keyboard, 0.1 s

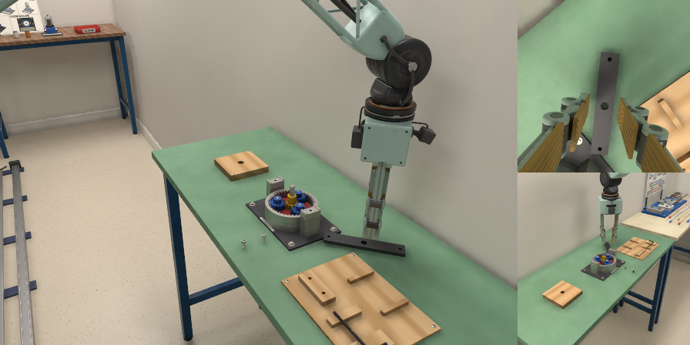R 239 507 728, 0 100 0, -28 0 -96, 42. Base. Camera 575, 0 47 88, 100 0 0

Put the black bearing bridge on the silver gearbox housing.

> a1 f10
